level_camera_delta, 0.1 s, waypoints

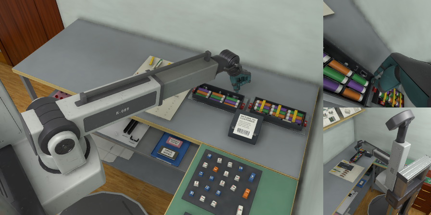R 335 947 988, 15 96 -25, 58 12 81, 0, tips 15 37 122, 16 58 121, 6 36 87, -9 31 79, -18 32 70. Base. Camera 1030, -2 73 68, 100 2 0

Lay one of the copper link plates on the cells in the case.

R467497534501483500500t500498500i500502500m500500500r500500499l501500500 B500500500
